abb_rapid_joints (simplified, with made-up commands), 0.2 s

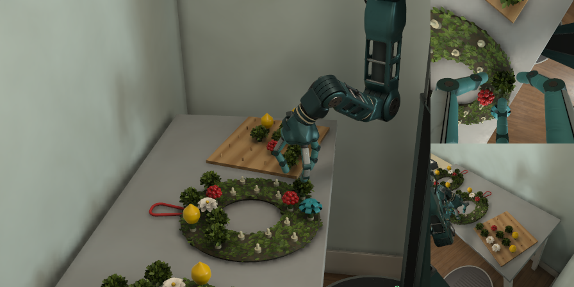R joints -49 -10 132 -36 -100 -129, 290 146 946, 0 0 -100, -96 26 0, 57, tips 0 -37 152, 32 19 152, -32 18 152. Torso joints 775. Base. Camera 331 1445 1695, 12 -88 -45, -99 -10 -7
MoveAbsJ [-49.2,-9.9,132.2,-36.0,-100.0,-129.0], v10, fine, tool0;
g_MoveTo 57.0;
Set_thumb [0.0,-36.8,151.6];
Set_index [32.1,18.6,151.7];
Set_middle [-31.6,18.2,152.0];
Set_torso [774.8];
Set_base [0.0,0.0,0.0];

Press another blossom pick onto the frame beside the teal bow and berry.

MoveAbsJ [-39.8,-10.1,135.0,-36.3,-101.8,-131.5], v300, fine, tool0;
g_MoveTo 60.6;
Set_thumb [0.0,-38.8,152.6];
Set_index [34.2,19.6,152.7];
Set_middle [-32.7,18.7,151.9];
Set_base [-0.1,0.0,0.0];
